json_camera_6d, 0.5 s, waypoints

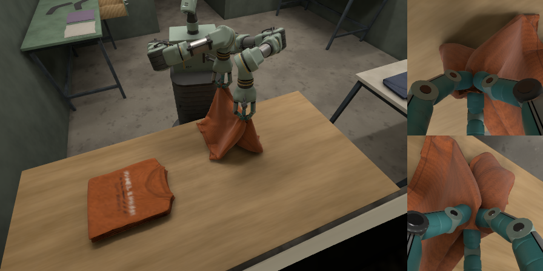R 91 -254 981, 3 61 79, 93 -30 20, 4, tips 0 -13 145, 2 3 146, -13 4 143. L 173 -81 845, 10 75 66, -94 29 -20, 3, tips 0 6 145, 6 -6 147, -12 -6 143. Base. Camera 893, -2 -61 -79
{"right": {"position": [0.091, -0.254, 0.981], "rotation": [-0.356, -0.734, 0.578, 0.934, -0.298, 0.196], "gripper": 0.004, "thumb": [0.000, -0.013, 0.145], "index": [0.002, 0.003, 0.146], "middle": [-0.013, 0.004, 0.143]}, "left": {"position": [0.173, -0.081, 0.845], "rotation": [0.338, 0.595, -0.729, -0.936, 0.292, -0.196], "gripper": 0.003, "thumb": [0.000, 0.006, 0.145], "index": [0.006, -0.006, 0.147], "middle": [-0.012, -0.006, 0.143]}, "base": [0.000, 0.000, 0.000]}

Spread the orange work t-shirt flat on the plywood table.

{"right": {"position": [0.089, -0.291, 0.935], "rotation": [-0.355, -0.735, 0.578, 0.935, -0.297, 0.196], "gripper": 0.026, "thumb": [0.000, 0.013, 0.128], "index": [-0.029, -0.017, 0.113], "middle": [0.015, -0.009, 0.121]}, "left": {"position": [0.172, -0.117, 0.798], "rotation": [0.338, 0.594, -0.730, -0.936, 0.292, -0.196], "gripper": 0.029, "thumb": [0.000, -0.019, 0.126], "index": [-0.027, 0.016, 0.113], "middle": [0.014, 0.008, 0.122]}, "base": [0.000, 0.000, 0.000]}
